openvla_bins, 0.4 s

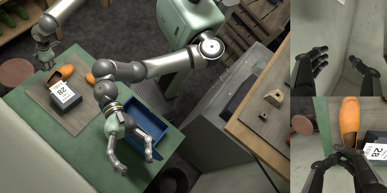R -516 -155 1155, -28 52 81, 81 58 -10, 0, tips 0 0 141, 23 -4 141, 0 10 147, -23 0 141. L -25 174 582, 41 80 -44, 90 -29 32, 55, tips 0 37 145, 23 -36 147, 0 -36 147, -23 -36 147. Base. Camera 1197, 17 -40 -90

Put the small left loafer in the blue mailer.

128 128 128 128 128 128 0 128 129 129 128 127 128 128 127 128 128 128 128 128 128 128 128 128 128 112 128 128 128 128 128 128 128 128 128 128 128 128 128 128 128
